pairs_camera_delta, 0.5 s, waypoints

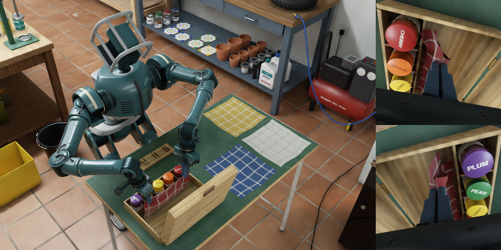R -158 300 1525, 23 70 68, -66 -40 64, 2. L -12 208 1630, -7 89 46, 70 37 -61, 2. Base. Camera 1333, 0 -76 -65

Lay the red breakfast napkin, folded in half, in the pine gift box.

R: position x=+29 y=+48 z=-4 rotation rx=-1.8 ry=+1.8 rz=-0.7 grip=-2 | L: position x=+32 y=+47 z=-3 rotation rx=-1.8 ry=+1.0 rz=-1.8 grip=-2 | base forward=+0 left=+0 turn_left=+0.0
